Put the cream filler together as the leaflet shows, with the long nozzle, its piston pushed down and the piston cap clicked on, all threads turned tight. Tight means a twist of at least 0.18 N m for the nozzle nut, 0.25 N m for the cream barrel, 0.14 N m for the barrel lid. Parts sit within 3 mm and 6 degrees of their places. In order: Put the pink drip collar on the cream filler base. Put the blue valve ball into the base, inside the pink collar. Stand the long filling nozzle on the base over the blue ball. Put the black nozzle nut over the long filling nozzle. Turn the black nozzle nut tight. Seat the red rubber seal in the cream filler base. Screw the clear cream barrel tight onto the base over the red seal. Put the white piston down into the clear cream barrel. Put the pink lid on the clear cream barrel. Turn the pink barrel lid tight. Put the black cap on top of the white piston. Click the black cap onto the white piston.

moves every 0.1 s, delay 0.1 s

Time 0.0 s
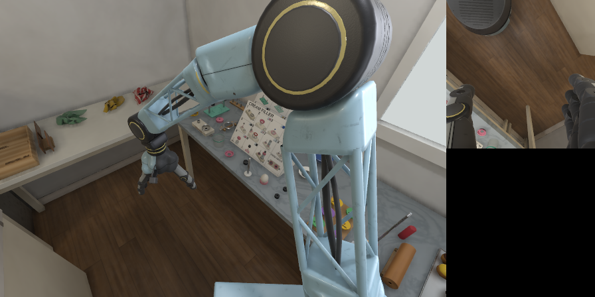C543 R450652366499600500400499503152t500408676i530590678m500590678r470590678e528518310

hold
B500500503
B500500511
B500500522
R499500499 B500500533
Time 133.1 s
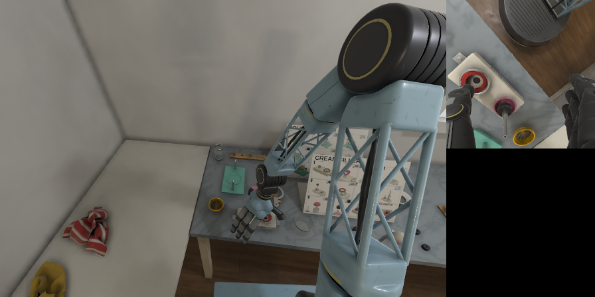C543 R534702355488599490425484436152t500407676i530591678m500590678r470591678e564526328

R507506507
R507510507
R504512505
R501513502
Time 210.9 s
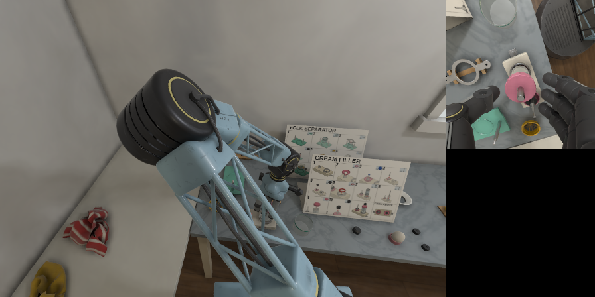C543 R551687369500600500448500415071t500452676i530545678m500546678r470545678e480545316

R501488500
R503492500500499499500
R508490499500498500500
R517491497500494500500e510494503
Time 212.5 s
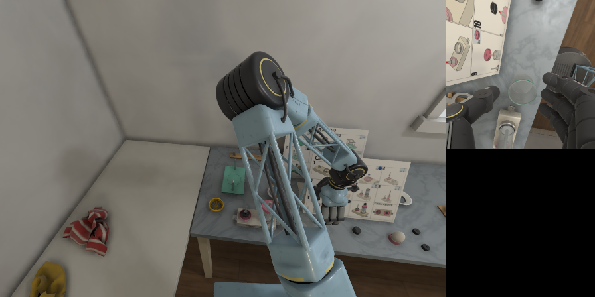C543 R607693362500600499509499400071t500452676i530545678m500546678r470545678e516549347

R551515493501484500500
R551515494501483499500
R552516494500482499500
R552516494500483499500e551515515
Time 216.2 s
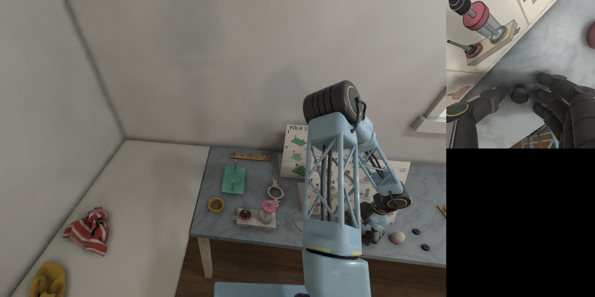C543 R655723356501600499559499419048t500463675i530534678m500535678r470535678e574572368

hold
R499501500t500503500i500497500m500496500r500497500
R499500500t500506500i500494500m500493500r500493500
Rt500509500i500491500m500489500r500490500
Rt500511500i500489500m500488500r500489500
Rt500507500i500494500m500498500r500495500
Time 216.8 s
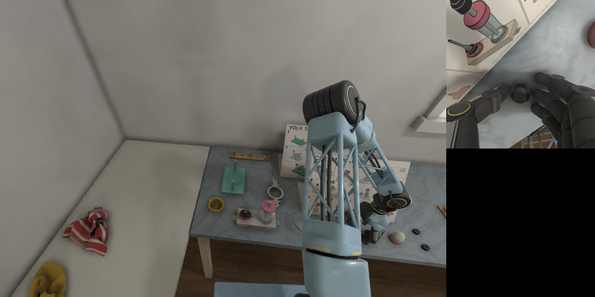C543 R655723356500600499559499419035t500469675i530528678m500528678r470527678e574572368

Rt500503500i500499500m500498500
Rt500505498i500499499m500496498r500499499
Rt500507497i500498499m500494498r500497499
R501499499
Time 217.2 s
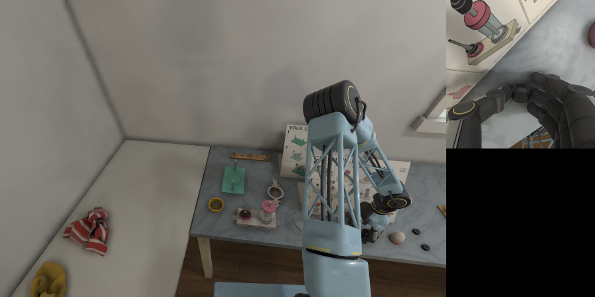C543 R655723356500600499559499419028t500474675i530523677m500525678r470523677e574572368

R501496499t500507498i500497499m500493498r500497499
R500491499t500506499i500498500
R499487500m500492498
R500483500i500499500r500499500e493491496
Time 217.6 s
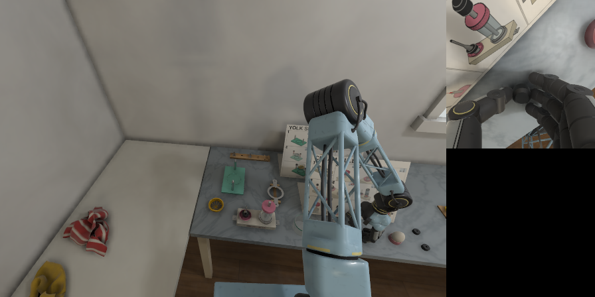C543 R655721355500600500559500419027t500476675i530521677m500526678r470520676e573569366

R500482500i500499500m500491498r500499500e492491496
R500487500e494494497
hold
hold
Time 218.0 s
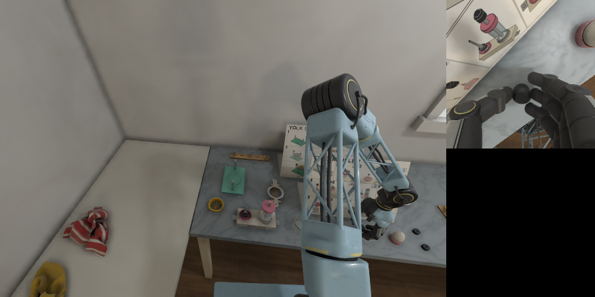C543 R655715355500600500559500419027t500476675i530520677m500526678r470519676e571567365

hold
R500500500
hold
R499500501
R497499501
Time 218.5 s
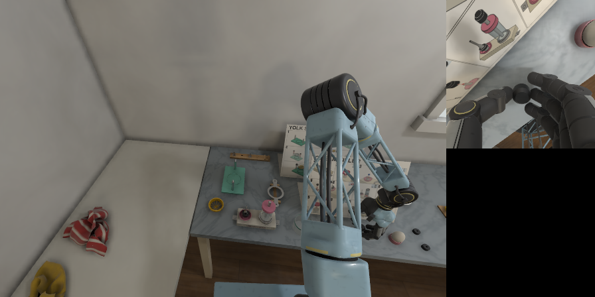C543 R655715355500600500559500419027t500476675i530520677m500526678r470519676e570567365

R491496501
R482492502
R471487503
R461483505e463481491
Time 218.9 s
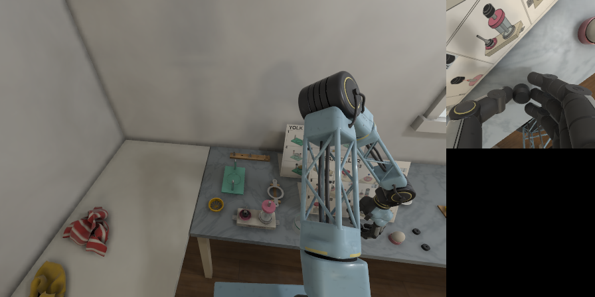C543 R650713356500600500559500419027t500476675i530520677m500526678r470519676e564562363

R455481506e455479489
R451480507499499500500e451478485
R449478507e450477481
R449478507499500500500e450478479
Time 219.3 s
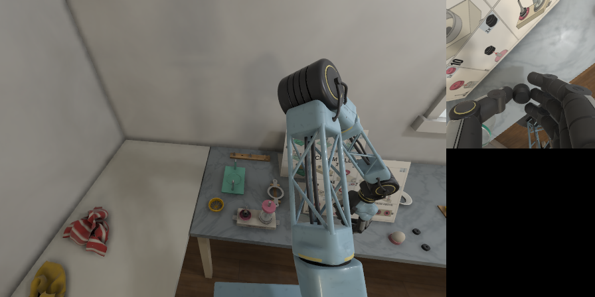C543 R631704359501600499560499420027t500476675i530520677m500526678r470519676e544553357

R450479507e451480477
R450480507499500500500
R450480506
R451479506499500500500e468474464
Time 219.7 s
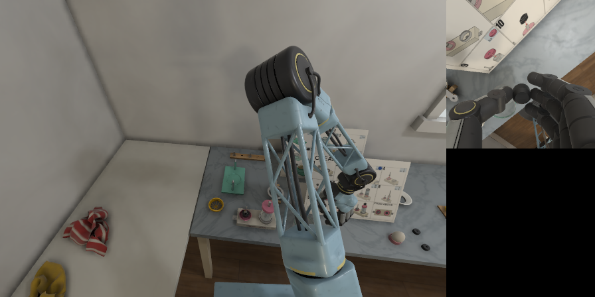C543 R609695362502600499559498420027t500476675i530520677m500526678r470519676e524544345

R451480506e484466457
R452479507499500500500e494463452
R450479507e498465452
R449478507e500469453
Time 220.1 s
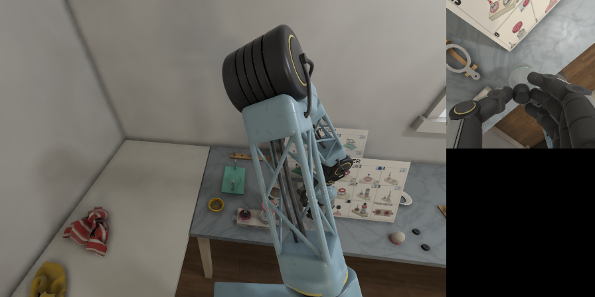C543 R588686365502600498559497420027t500476675i530520677m500526678r470519676e519529326

R449478507499500500500e503473456
R450479507e506477459
R452480507499500500500e508481465
R456484506e503487473
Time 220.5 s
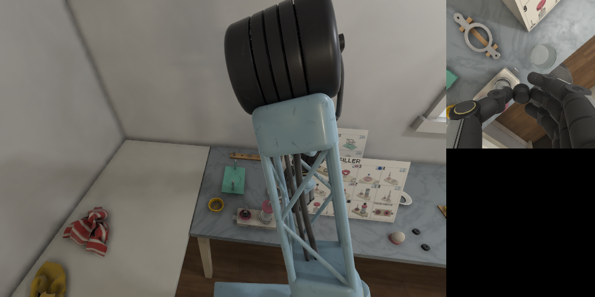C543 R566677368503600497559496420027t500476675i530520677m500526678r470519676e520519308

R462489505
R472496504i500499500m500490497r500499500
R482500503
R493502501
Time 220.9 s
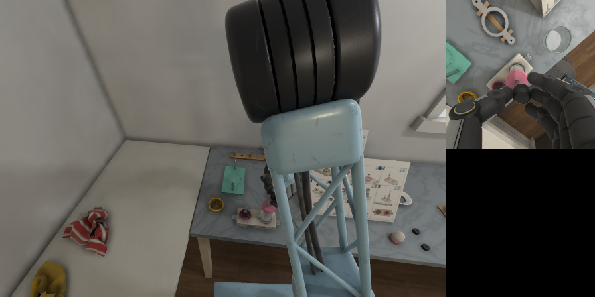C543 R552673370503600497559496420027t500476675i530519677m500526678r470519676e517518303

R498502500
hold
hold
hold
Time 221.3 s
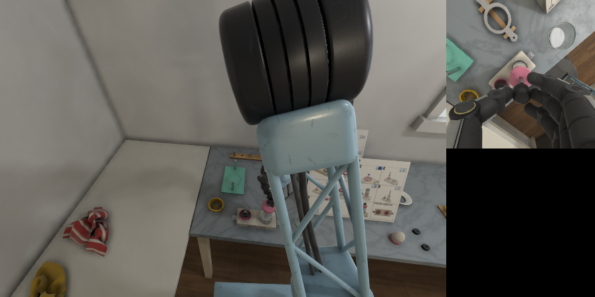C543 R551674370502600497559496420027t500476675i530519677m500526678r470518676e517518303

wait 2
R501500500
hold
R501500500
hold
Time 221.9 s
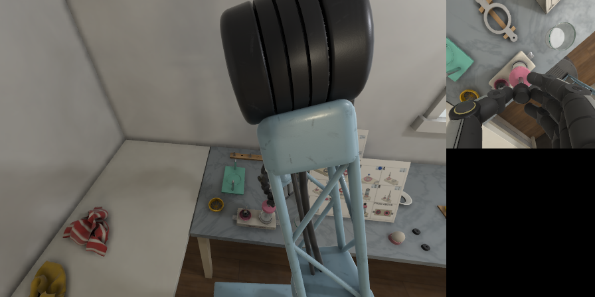C543 R551674370502600497559496420027t500476675i530519677m500526678r470518676e517518303

hold
R501511500
R502521500
R502521500499500500500
R501514500
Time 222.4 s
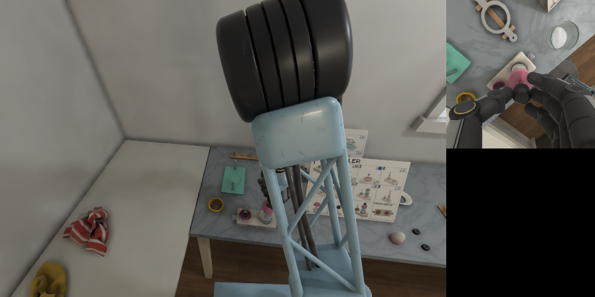C543 R552681370502600496559496420027t500476675i530519677m500526678r470518676e516521309

R500507499
R499504499
hold
R500500500
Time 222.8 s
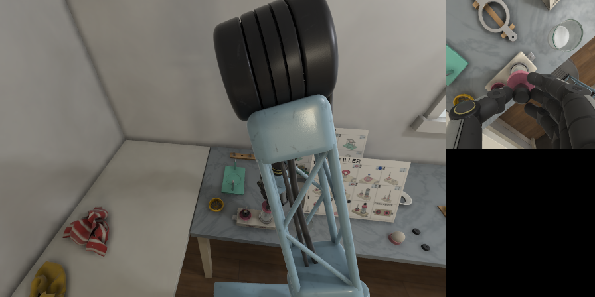C543 R551683370502600496559496420026t500476675i530519677m500525678r470518676e515522311

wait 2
Rt500503499m500495499
Rt500501500m500499500
Rt500499500i500501500m500501500r500501500
Rt500499500
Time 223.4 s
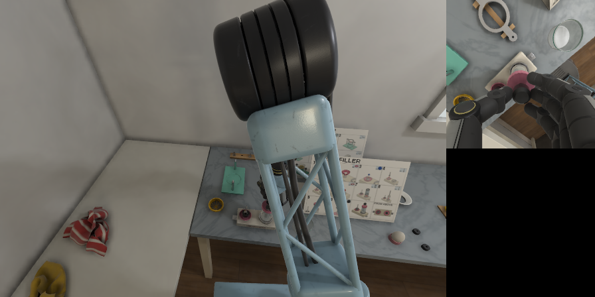C543 R551683370502600496559496420027t500475675i530519677m500526678r470518676e515522311

Rt500498500i500502500m500501500r500502500
Ri500502500r500502500
Rt500495499i500506500m500505499r500506500
Rt500494500i500509501r500509501
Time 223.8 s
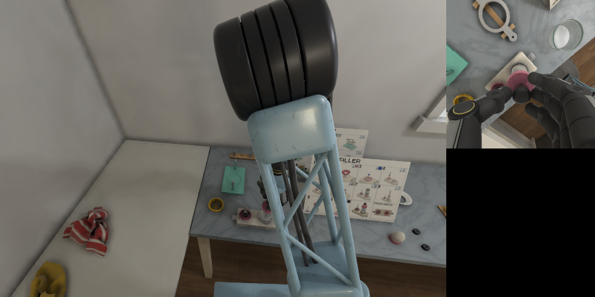C543 R551683370502600496559496420031t500473675i530521677m500528679r470520676e516522311

Ri500508501r500508501
Rt500497501i500506501m500501500r500506501
R500497500m500499501
R500492500r500502501
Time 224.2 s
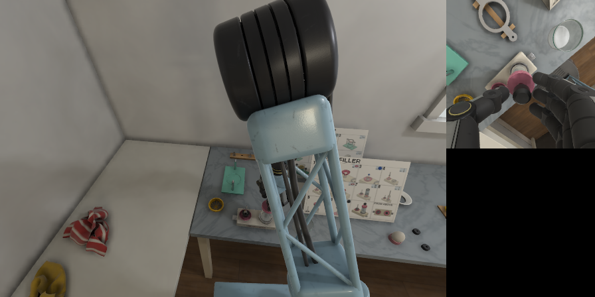C543 R551683370502600496559496420040t500468675i530529678m500532678r470529677e516522311

R500487500m500499500
R500483500501500500500
R500483500
R500486500
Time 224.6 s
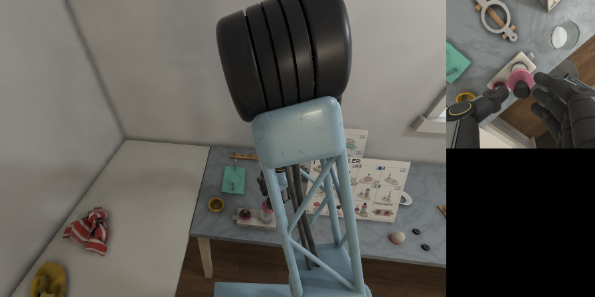C543 R551677370502600497559497419040t500468676i530530678m500531678r470530678e517518305

R500491500
hold
R500499500
hold
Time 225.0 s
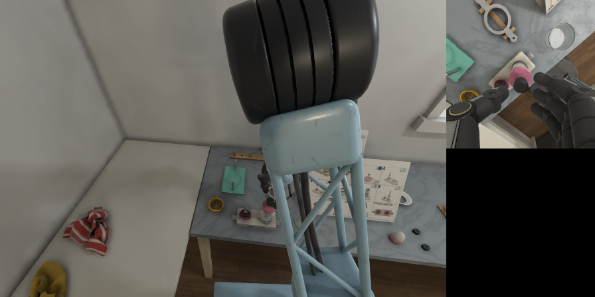C543 R551674370502600497559497420040t500468676i530530678m500531678r470530678e518518303

hold
Rt500503500i500497500m500497500r500496500
Rt500505500i500496500m500495500r500495500
Rt500505500i500496500r500495500
Rt500505500i500496500m500495500r500495500
Rt500505500i500496500m500495500r500495500
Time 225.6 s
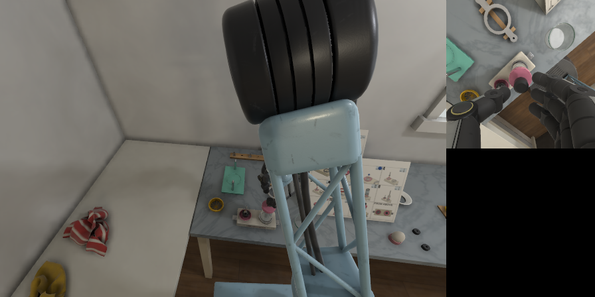C543 R551674370502600497559496420032t500471676i530527678m500527678r470526678e518518303

Rt500505500i500496500m500495500r500495500
Rt500505500i500496500m500495500r500495500
Rt500505500i500496500m500495500r500495500
Rt500505500i500496500m500495500r500495500
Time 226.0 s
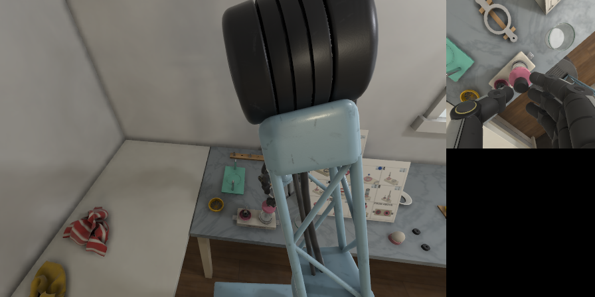C543 R551674370502600497559496420020t500477676i530522678m500521678r470520678e518518303

Rt500505500i500496500m500495500r500495500
Rt500505500i500496500m500495500r500495500
Rt500505500i500496500m500495500r500495500
Rt500505500i500496500m500495500r500495500
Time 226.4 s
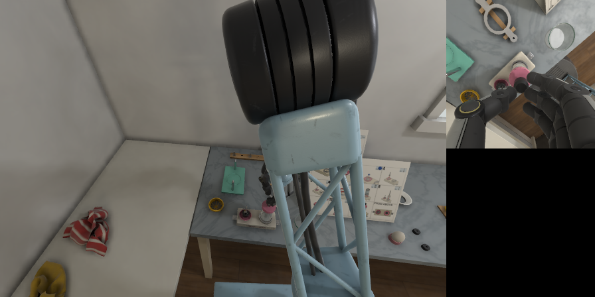C543 R551674370502600497559496420009t500483676i530517678m500515678r470514678e518518303

Rt500505500i500496500m500495500r500495500
Rt500505500i500496500m500495500r500495500
Rt500505500i500496500m500495500r500496500
Ri500496500
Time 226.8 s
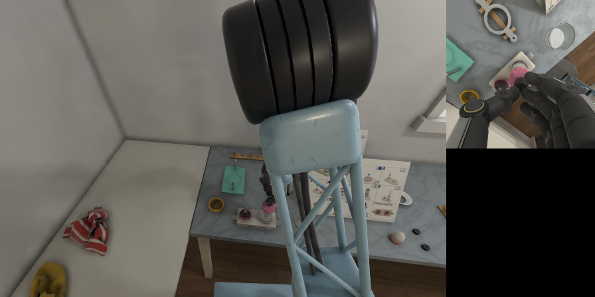C543 R551674370502600497559496420000t500488676i530513678m500510678r470509678e518518303

Ri500496500
R500502500i500496500
R500506500t500504499i500500499m500496499r500498500
R500509500t500504498r500498499
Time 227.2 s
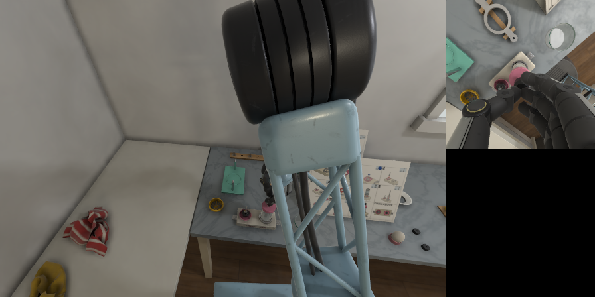C543 R551675370502600497559497420000t500489676i530508678m500509679r470507678e517518304

R500508500i500501500
R501507500t500504498
R500506500
R500509500
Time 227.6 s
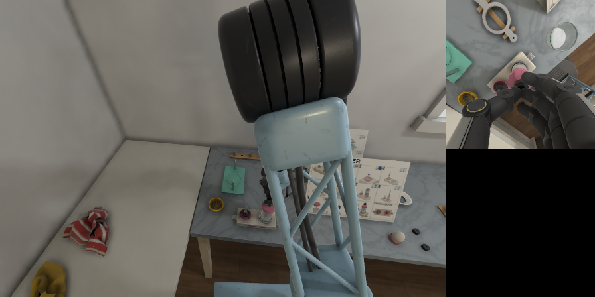C543 R551677370502600497559496419000t500489676i530510678m500508678r470505677e517519306

R499511501t500503498
R499513501t500505498i500499500r500498500
R499514500t500506498m500496500
R499515500
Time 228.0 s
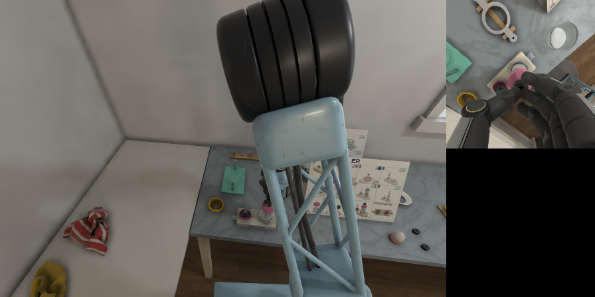C543 R551678371502600497559496419000t500489676i530509678m500509677r470504677e516520308

hold
hold
R500516500
R500517500
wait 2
R500510500t500502499i500502500m500498501r500504500
R500502500t500488501i500514501m500511503r500517502
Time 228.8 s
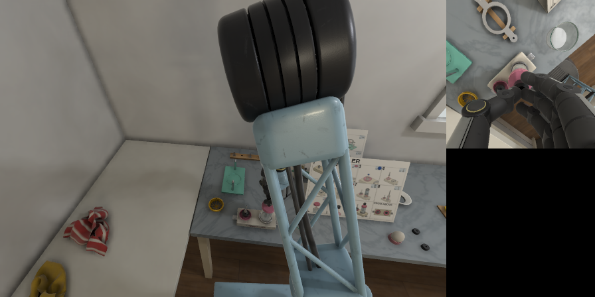C543 R551678371502600497559497419000t500490675i530509678m500509677r470503677e517520307

R500492500t500476501i500527501m500523502r500526501
R500480500t500470500i500523500m500530501r500528500
R501466498t500476500i500521500m500524500
R500458495r500516500
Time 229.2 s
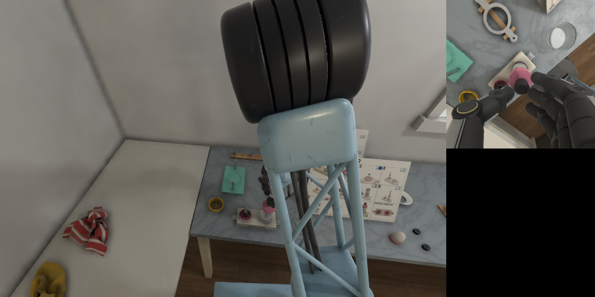C543 R551672370502600497559496420041t500468676i530532678m500532679r470528678e519516299

R500461488t500493500i500507500m500505500
R500467481
R501473479
R501478481
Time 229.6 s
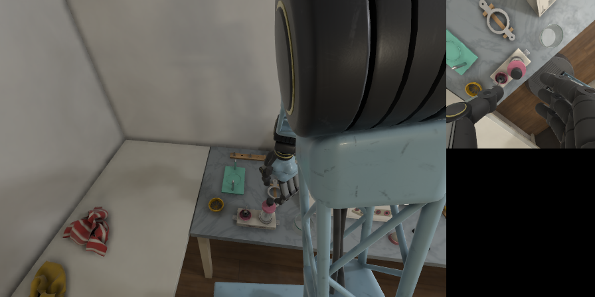C543 R551656365502600498559497420059t500458676i530541678m500540678r470540678e532508281

R501484484
R500486486
R500487486
R500487486
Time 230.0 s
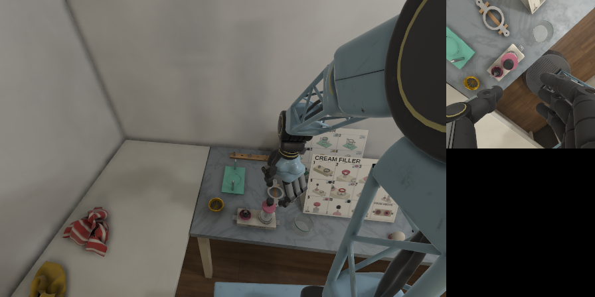C543 R552650359502600498559497419059t500458676i530541678m500540678r470540678e544505273

R501488487
R501489490500500499500
R500494494
hold
